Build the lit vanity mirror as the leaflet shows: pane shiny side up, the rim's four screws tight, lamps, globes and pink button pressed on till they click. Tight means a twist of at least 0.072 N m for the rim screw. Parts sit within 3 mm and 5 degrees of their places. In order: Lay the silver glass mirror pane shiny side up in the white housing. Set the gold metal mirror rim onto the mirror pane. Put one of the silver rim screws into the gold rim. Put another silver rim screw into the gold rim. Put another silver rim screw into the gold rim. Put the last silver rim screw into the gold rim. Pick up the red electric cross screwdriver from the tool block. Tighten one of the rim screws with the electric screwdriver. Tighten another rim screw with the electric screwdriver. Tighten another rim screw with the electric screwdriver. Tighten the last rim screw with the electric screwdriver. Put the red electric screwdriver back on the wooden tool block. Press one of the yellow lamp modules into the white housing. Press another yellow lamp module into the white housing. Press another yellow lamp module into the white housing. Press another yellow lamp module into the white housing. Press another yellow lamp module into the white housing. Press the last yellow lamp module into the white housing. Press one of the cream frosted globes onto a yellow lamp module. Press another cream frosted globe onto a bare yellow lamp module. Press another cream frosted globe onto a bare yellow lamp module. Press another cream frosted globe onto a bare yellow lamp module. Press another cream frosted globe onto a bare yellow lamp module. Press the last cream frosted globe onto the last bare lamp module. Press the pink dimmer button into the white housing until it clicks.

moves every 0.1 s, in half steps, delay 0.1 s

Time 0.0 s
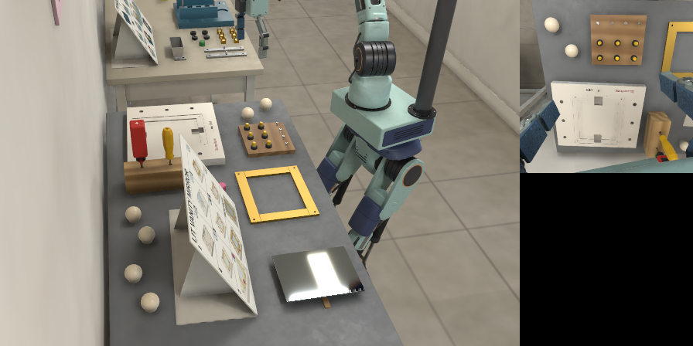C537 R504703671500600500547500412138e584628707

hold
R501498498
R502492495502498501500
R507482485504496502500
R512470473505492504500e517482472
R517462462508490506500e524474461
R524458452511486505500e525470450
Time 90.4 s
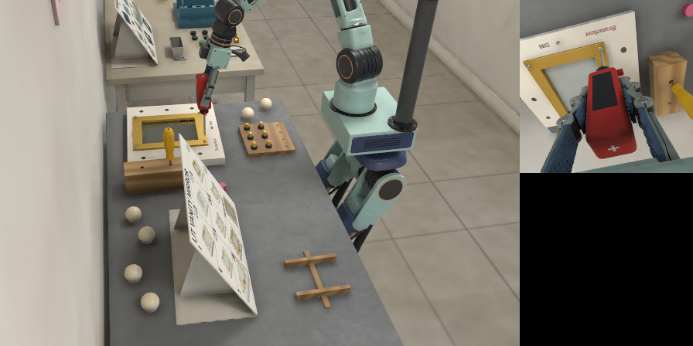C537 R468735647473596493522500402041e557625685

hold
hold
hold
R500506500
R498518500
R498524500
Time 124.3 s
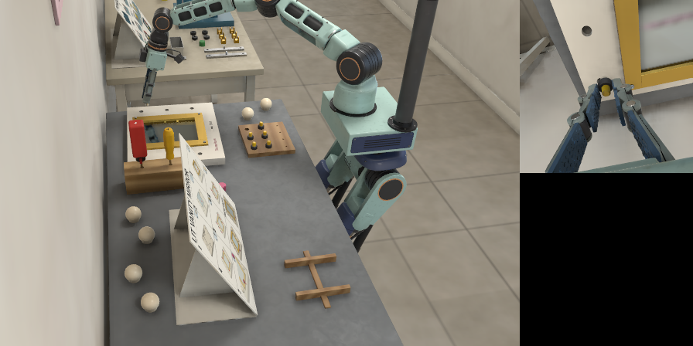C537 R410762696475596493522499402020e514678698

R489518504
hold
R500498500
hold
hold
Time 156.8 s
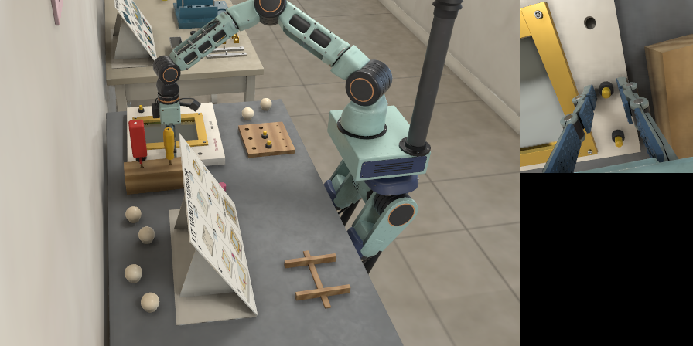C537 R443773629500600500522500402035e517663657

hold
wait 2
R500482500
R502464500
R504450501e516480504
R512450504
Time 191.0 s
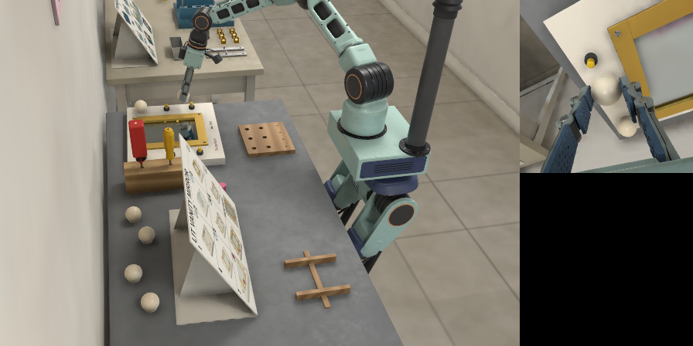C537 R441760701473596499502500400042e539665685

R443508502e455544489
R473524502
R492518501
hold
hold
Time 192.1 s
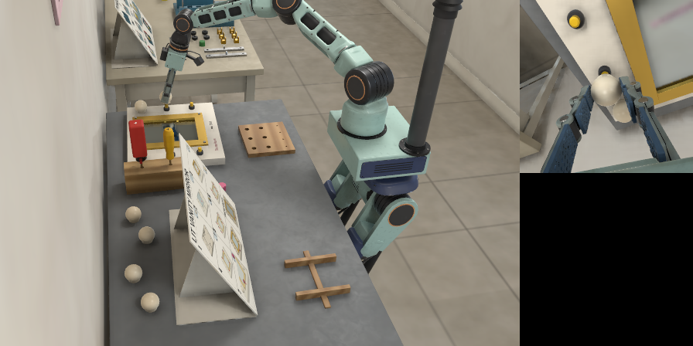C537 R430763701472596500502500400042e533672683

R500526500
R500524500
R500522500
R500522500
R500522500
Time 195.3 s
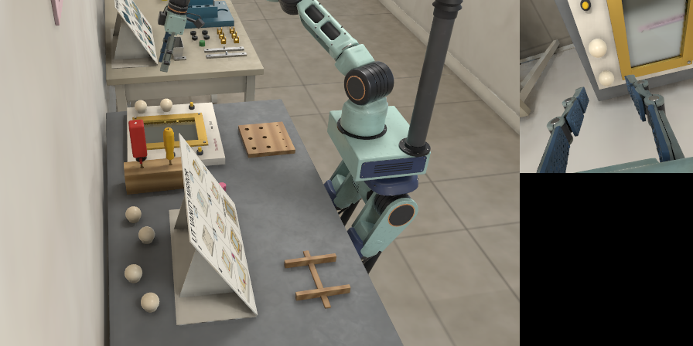C537 R430725696473596493524500403062e534661677

R493452410500480500500
R495476398500480500500e506472485
R494490392500480500500
R493498394500482500500
R494502390498484500500
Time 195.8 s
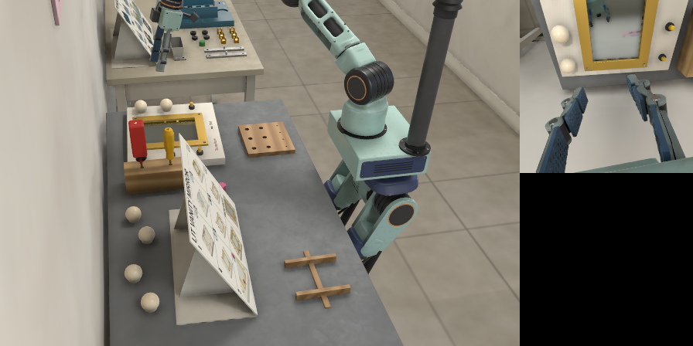C537 R429718669475596489542501409062e535653671

R492500390498484500500
R492500392498482500500e485492476
R494500392500482500500e483496475
R496502392500484500500
R494500390498484500500
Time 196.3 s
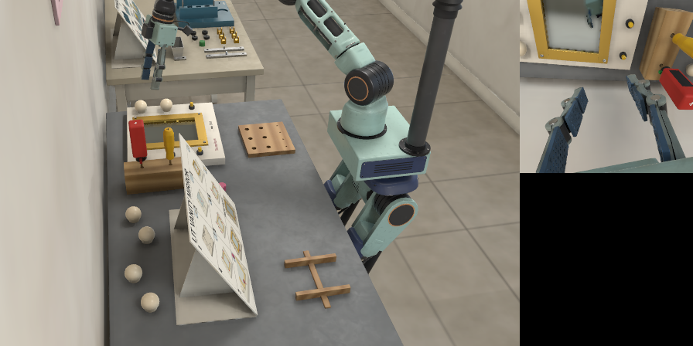C537 R428718639477596485555501417062e531650663

R492500390498482500500
R492500390500482500500
R494500392500484500500e471506461
R494500392500484500500e469510461
R493502394498482500500
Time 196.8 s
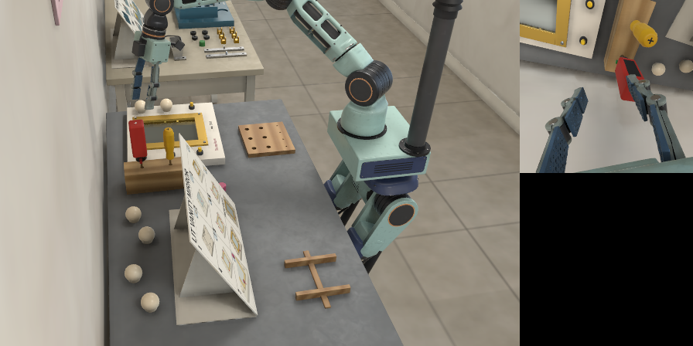C537 R426718609480596482568500426062e523650652

R492502390498482500500
R494500392500484500500
R494500392500484502500
R494500392500484502500e468522441
R493502394500482500500
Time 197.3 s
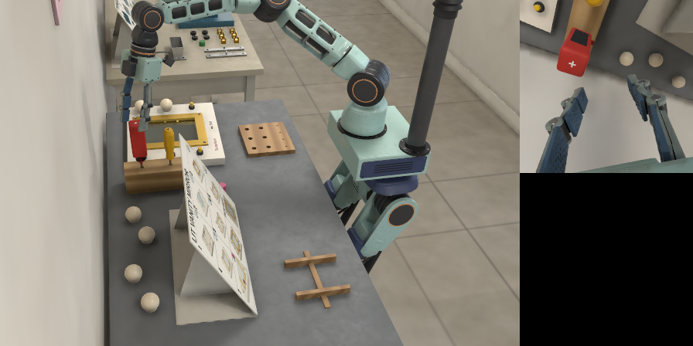C537 R425718579483596479579500438062e514654636

R495510398498484500500
R495518410498486502500
R497526441500490502500
R497532477
R499522496
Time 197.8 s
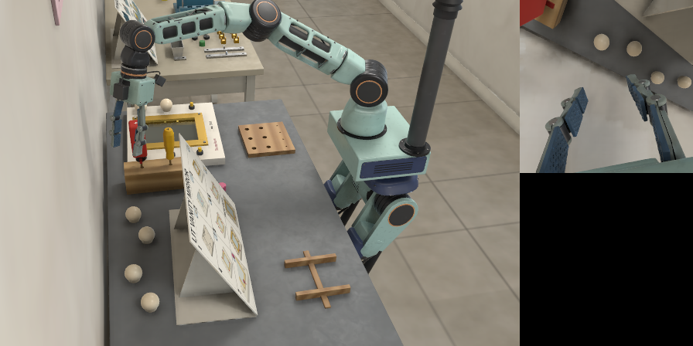C537 R424724560486596477585500447062e509661623

hold
hold
R500500500
hold
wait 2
R500520500
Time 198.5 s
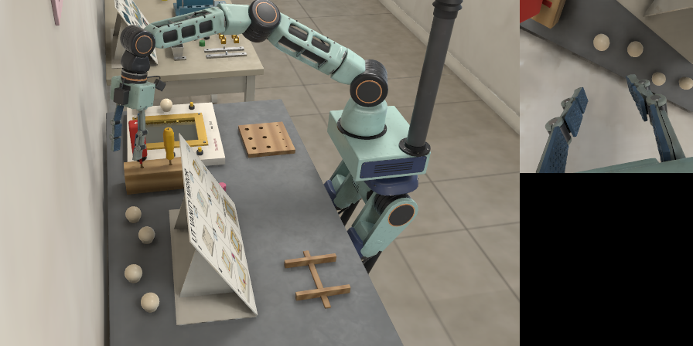C537 R424725560485596477585500447062e509661624

R500544500
R498572500
R498586500e486532516
R498598498e484540516
R498598498
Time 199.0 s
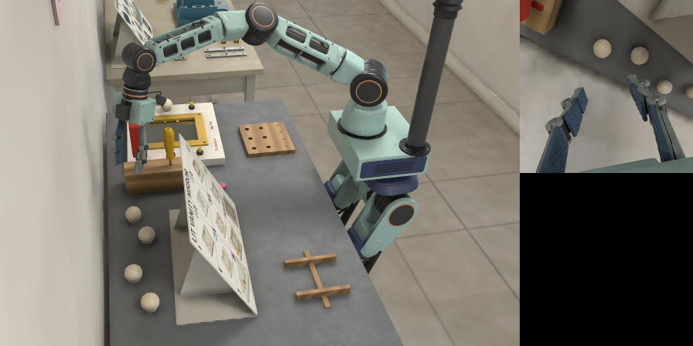C537 R424742560486596477585500447062e506668627

R500594498
R500584498
R500564500
R500542498
R500520500
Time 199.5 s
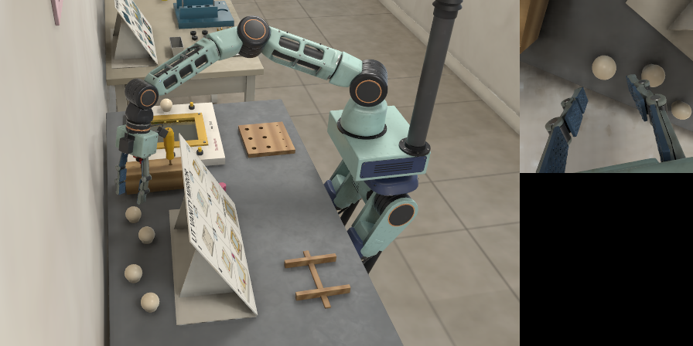C537 R424763560486596477585500447062e503675627

hold
hold
hold
hold
R502520500
R502538500
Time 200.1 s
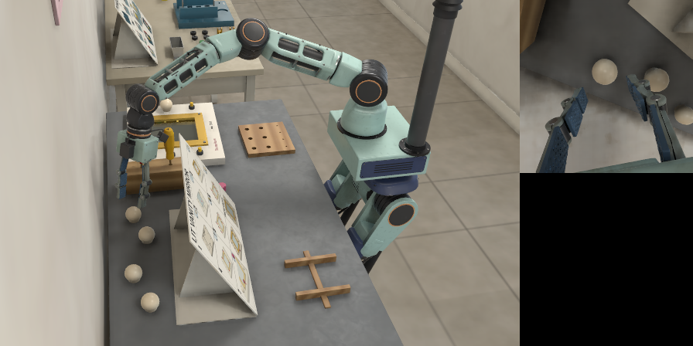C537 R424765560485596477585500447062e502676627

R500544498
R500538500e493524503
R500536500
R500530502
R500516500
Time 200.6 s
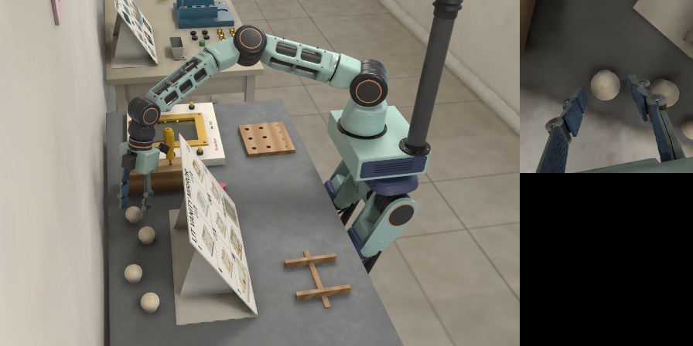C537 R424776560485596477585500447062e501682627

hold
R500500500
R500500500500500500460
R500500500500500500460
R500500500500500500460
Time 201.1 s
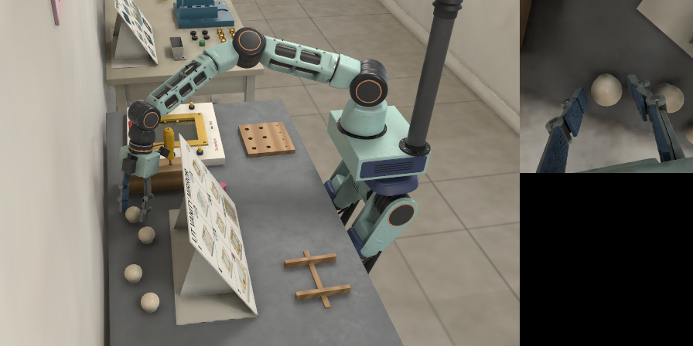C537 R424777560485596477585500447053e501682627

R500500500500500500460
R500500500500500500460
R500500500500500500490
R500500500500500500490
R500500500500500500490
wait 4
R500482500
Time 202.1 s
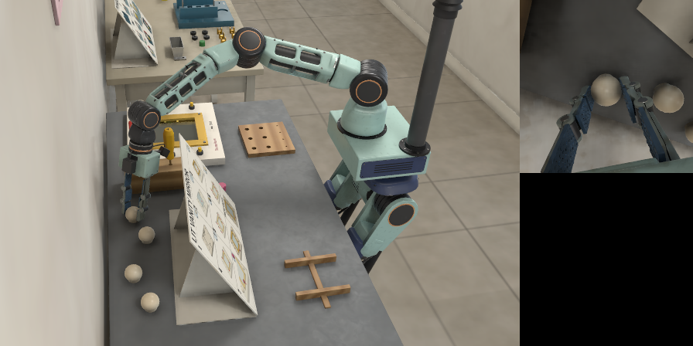C537 R424777560485596477585500447041e501682627

R500460500500502500500
R502434500
R500418500500502500500
R500400500
R500394500500502498500e514460498
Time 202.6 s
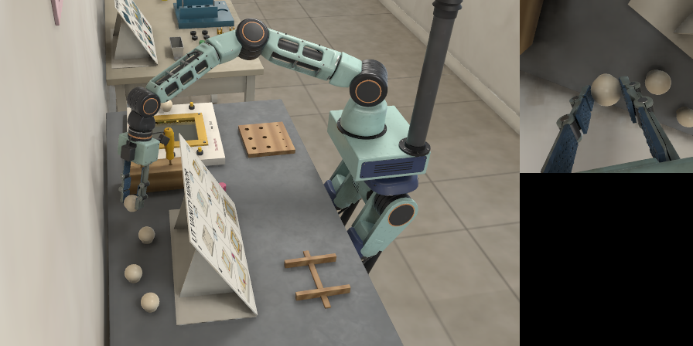C537 R424762560485596477584500446041e504672627

R502390500500504498500e517460496
R501392504e519460497
R506394515500504500500
R510396528
R519412549500504500500
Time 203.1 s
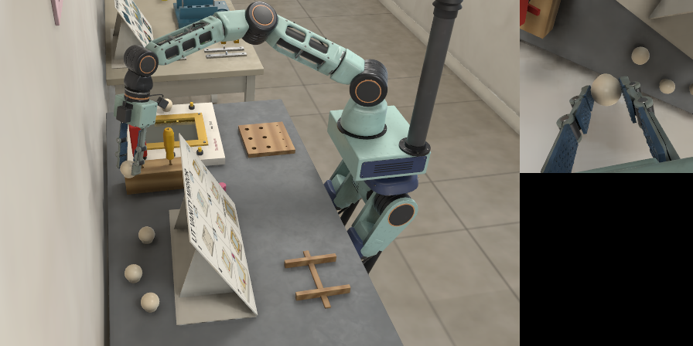C537 R425732562484596477582500443041e510660628

R527426567500504500500
R532448584500504498500
R537466592500504498500e544466571
R538484599
R538496601498502498500
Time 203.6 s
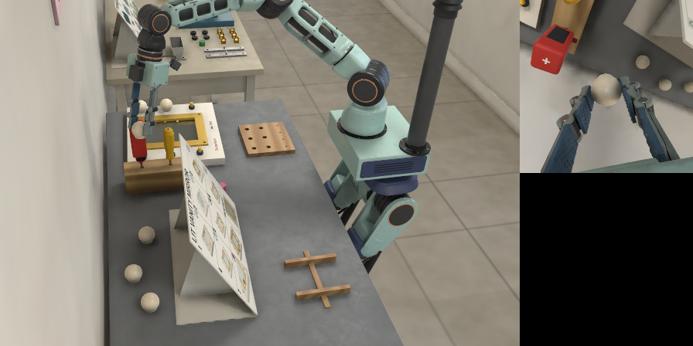C537 R433717583482596478580501440041e522648645

R540502603500504498500
R542502603500504498500
R540502601
R538504601500502498500e553494554
R536504602500504498500e551498552
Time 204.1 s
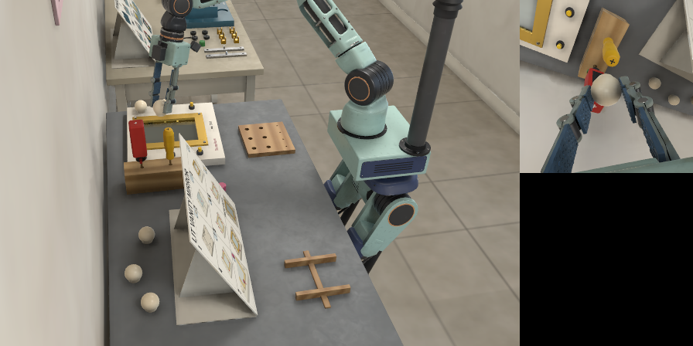C537 R443717611482596478578500438041e538642662

R533502606e550498548
R527500607500502498500e542502543
R521502604500504498500e537508538
R515500607e531512535
R512500611502504500500e525514534
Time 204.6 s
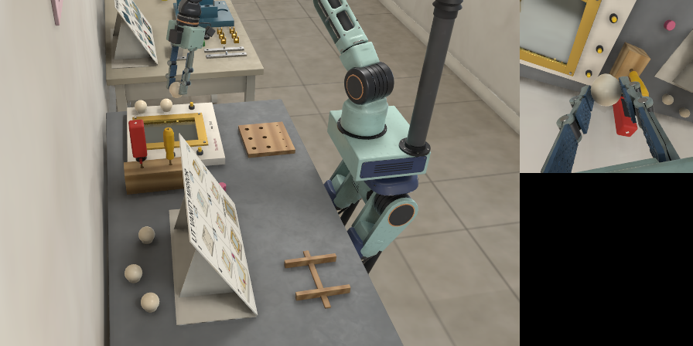C537 R450717639482596478576500435041e549643674

R506500608
R505500606500502498500
R504500608500504498500
R504504610
R504510608502504500500e502532529
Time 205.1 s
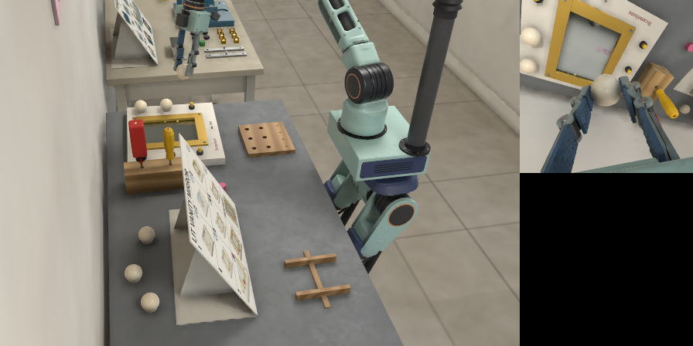C537 R452717669482596479574499433041e552649682

R503520604502504500500
R504538600502504500500
R503554593502504500500
R503570579502504500500
R503584565
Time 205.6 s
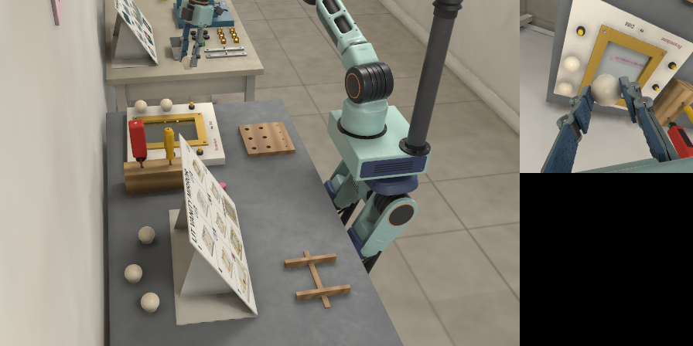C537 R452727696482596480572499431041e550661689

R502596545e500552526
R502602531
R500600516
R499594506
R500572500
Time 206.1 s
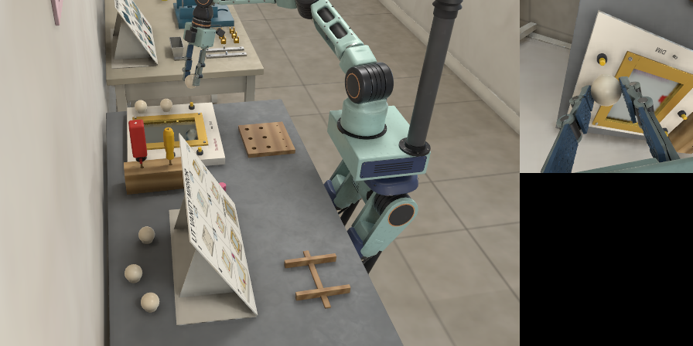C537 R452753706481596480572499431041e549674695

R500548500
R500522502
R500508500
hold
hold
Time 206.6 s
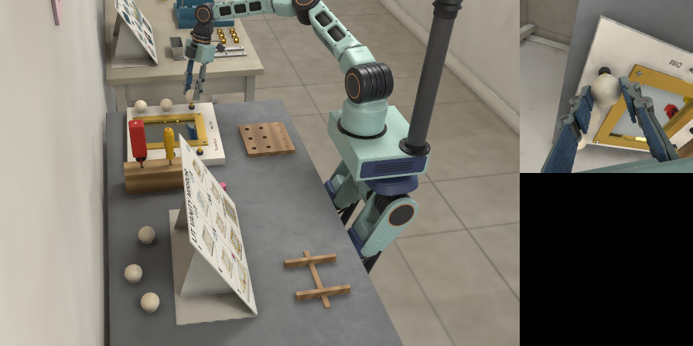C537 R452762706481596480572500431041e548676695

hold
R498510498
R498520498
R498524498
R500522500e503518507
R500522500e503518507
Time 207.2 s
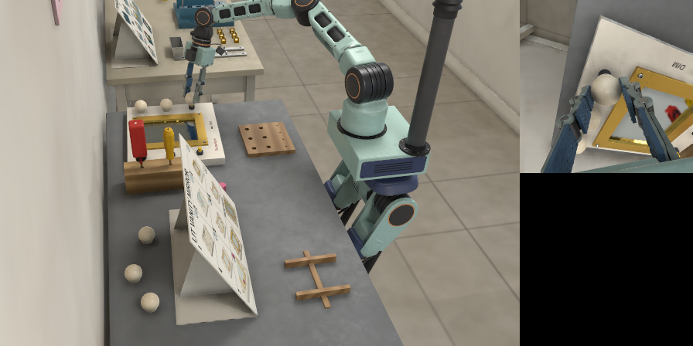C537 R452766705481596480572500431041e548679696

R500522500
R500522500
R500520500500500502500
R500514500
R500512500
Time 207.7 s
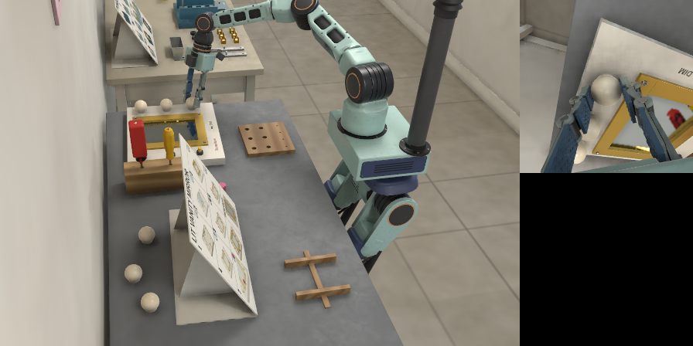C537 R452770705480596480572500431041e548681697

R500504500
R500498500
R500496500
hold
hold
R500498500500500498518
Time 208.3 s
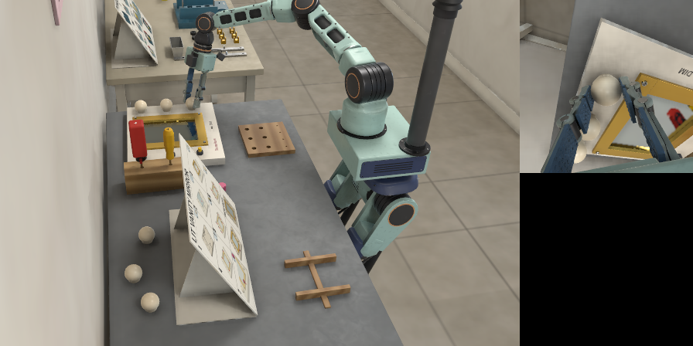C537 R452770705480596480572500431041e548681697

hold
hold
R500502500
hold
hold
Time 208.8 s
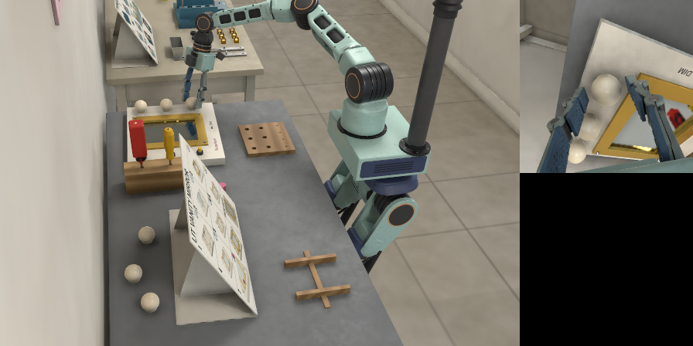C537 R452770705481596480572500431059e548681697

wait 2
R500482500
R500464500
R500454500
R500452500
R500438500500496500500
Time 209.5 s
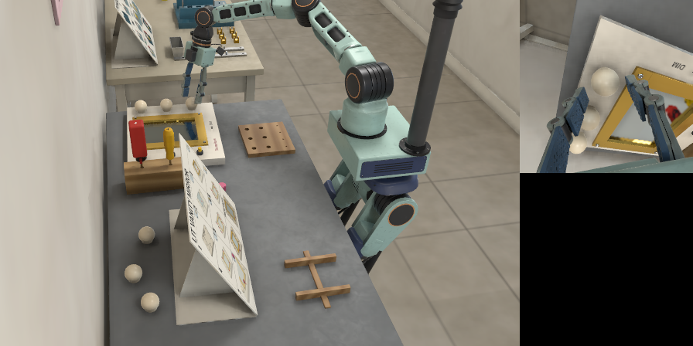C537 R452763705481596480572500431059e549676695

R500422500500494500500
R500406500502492500500e498466486
R500396498502490498500e494468483
R500392498500490498500
R501392494500490498500
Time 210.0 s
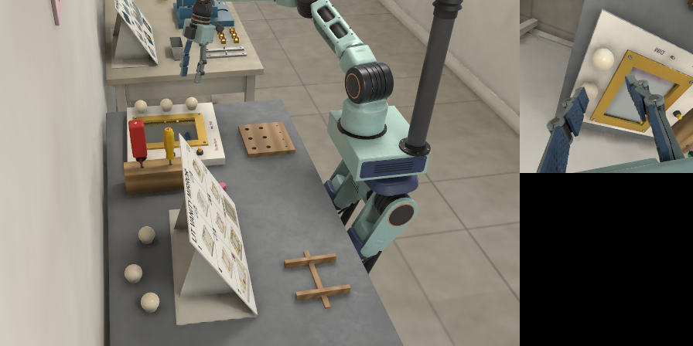C537 R452738705483596480576501436059e548667691

R498396484502490498500
R497402467502488498503
R494412447502488498500
R492428428502488498500
R489448407502488498500e496468473
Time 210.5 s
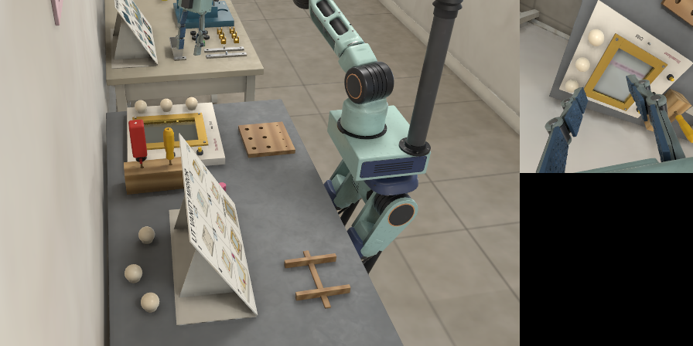C537 R451712697485597481583501444062e545656682

R488470399500488498500
R487486395500490498500
R488496391500490498500
R488500389502490500500
R487500393500490500500e489484476
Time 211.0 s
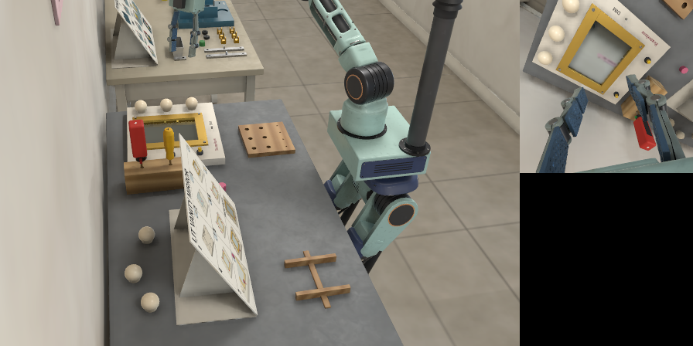C537 R449706669489598481588501452062e544648675

R488498391500490500500e481490475
R487500393500490500500e478490472
R488500391500490500500e474490468
R488500391500492498500e471492463
R488500391500492498500e467496461
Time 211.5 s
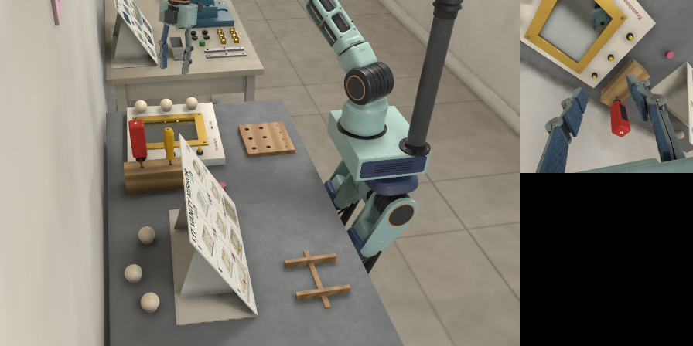C537 R446706639491598481592501461062e538645667

R488500391502490500500e468498459
R487500393502490500500
R487500393500490500500
R487500393500492500500
R488500391500492500500
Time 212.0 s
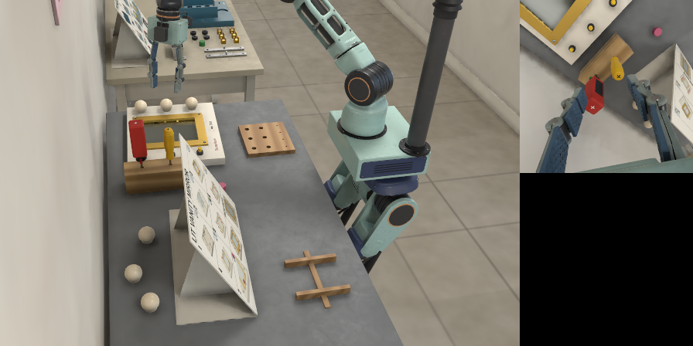C537 R443706610494598482595501469062e528645653

R487500393502490500500e460512444
R487504393502490500500e456518439
R487510395500490500500
R487514395500490500500
R489522393502490500500
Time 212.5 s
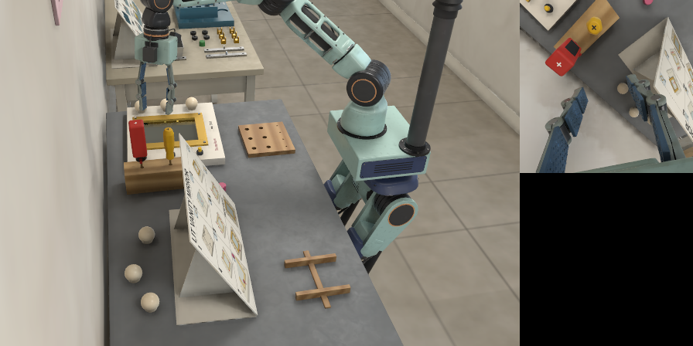C537 R440707581496599483597500478062e517650635

R489534395502488500500
R488546401502488500500
R487556409500488500500
R490568418500492500500e472548443
R490578428500496502500e476548456
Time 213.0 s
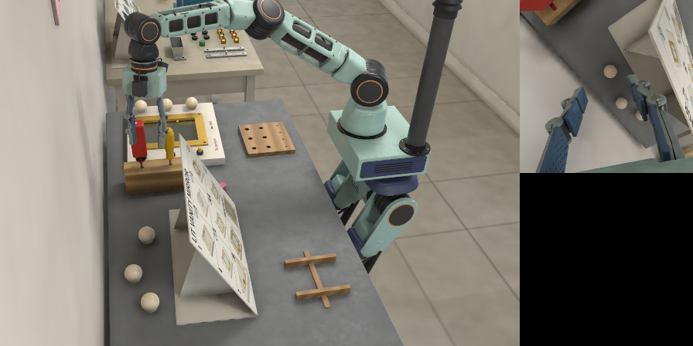C537 R438719554499599485599499488062e508661615

R493588440500498502500e481546467
R495594453
R495600465
R496604475
R496600485
